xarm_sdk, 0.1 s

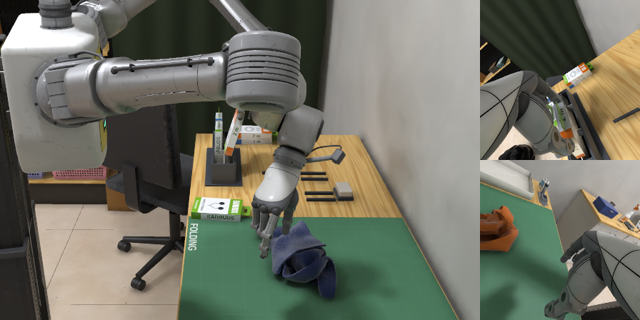R 445 -338 1014, -1 0 -100, -72 -70 1, 53, tips 11 4 134, 16 99 135, 7 47 80, -11 44 71. L 524 297 1049, 1 2 -100, -15 -99 -2, 44, tips 12 -9 134, 16 -91 136, 7 -47 73, -11 -44 65. Base. Camera 143 -1241 1636, 22 88 -43, 97 -23 2
right.set_servo_cartesian([445.3, -338.0, 1013.9, 179.6, 0.1, -45.9])
right.set_gripper_position(433)
right.move_thumb(10.9, 3.8, 134.2)
right.move_index(16.2, 98.8, 135.3)
right.move_middle(6.6, 46.9, 80.2)
right.move_ring(-11.0, 43.8, 71.0)
left.set_servo_cartesian([524.0, 296.8, 1048.7, -178.7, -0.4, -8.8])
left.set_gripper_position(363)
left.move_thumb(11.7, -8.7, 134.0)
left.move_index(16.2, -91.1, 135.6)
left.move_middle(7.1, -47.2, 73.2)
left.move_ring(-10.5, -44.4, 65.0)
base.move(0.0, 0.0, 0.0)

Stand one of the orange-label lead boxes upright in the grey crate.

right.set_servo_cartesian([445.4, -338.2, 1013.8, 179.6, 0.1, -45.8])
right.move_thumb(10.7, 3.8, 134.1)
right.move_index(16.2, 98.2, 135.3)
right.move_middle(6.6, 47.1, 80.4)
right.move_ring(-11.0, 43.8, 71.1)
left.set_servo_cartesian([503.1, 300.7, 1048.6, -178.6, -0.2, -8.7])
left.set_gripper_position(242)
left.move_thumb(10.7, -12.7, 134.0)
left.move_index(16.5, -86.8, 135.6)
left.move_middle(7.0, -47.2, 73.7)
left.move_ring(-10.5, -43.9, 65.3)
base.move(-0.1, 0.0, 0.0)
